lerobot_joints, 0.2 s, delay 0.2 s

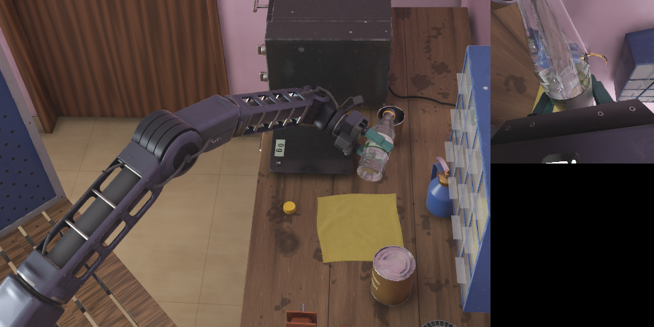R joints -98 67 -1 56 -80 76 -151, 222 924 109, 94 24 -26, 24 10 97, 59. Camera 1025 -17 1513, -55 36 -76, 63 77 -8
{"j1.pos": -98.0, "j2.pos": 67.1, "j3.pos": -0.9, "j4.pos": 55.7, "j5.pos": -80.0, "j6.pos": 76.0, "j7.pos": -151.2, "grip.pos": 54}

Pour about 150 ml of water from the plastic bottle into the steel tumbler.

{"j1.pos": -98.0, "j2.pos": 67.1, "j3.pos": -1.0, "j4.pos": 55.5, "j5.pos": -80.1, "j6.pos": 76.3, "j7.pos": -152.1, "grip.pos": 49}
